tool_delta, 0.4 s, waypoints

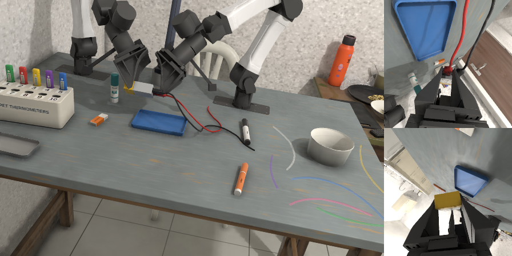R -125 442 952, 56 61 -56, 6 65 76, 50. L -26 447 956, -64 61 -47, -6 -65 -76, 24. Camera 550, 6 50 86, 99 -12 0

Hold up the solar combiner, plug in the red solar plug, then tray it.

R498498503499499501490 L496506482497497500500
